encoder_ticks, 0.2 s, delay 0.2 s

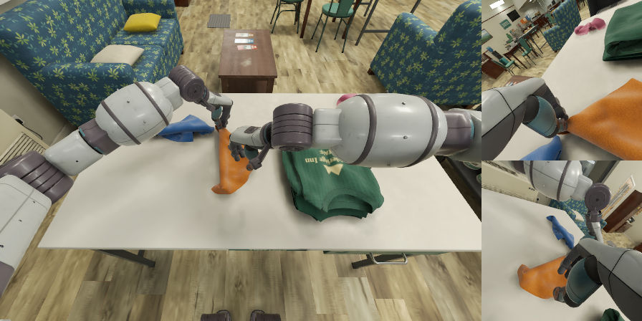R joints 96 48 -91 132 43 -61 53, 544 -11 918, 0 1 -100, 76 64 1, 31, tips 22 32 153, 30 83 154, 6 83 154. L joints 76 36 -60 95 56 -64 8, 775 78 856, -4 3 -100, -75 65 5, 0, tips 20 -47 153, 30 -62 155, 6 -61 154. Torso joints 473. Base. Head 0 55. Camera 192 1 1423, 57 0 -82, 0 -100 0
3144,2590,1009,3546,2541,1348,2648,31,22,32,153,30,83,154,6,83,154,2916,2461,1369,3123,2689,1323,2140,0,20,-47,153,30,-62,155,6,-61,154,473,0,0,2048,2048,2674

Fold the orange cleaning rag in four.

3124,2573,1027,3550,2462,1217,2830,31,21,32,153,30,83,154,6,83,154,2916,2464,1371,3116,2724,1340,2083,0,23,-65,147,29,-49,150,6,-58,152,472,0,0,2048,2048,2673
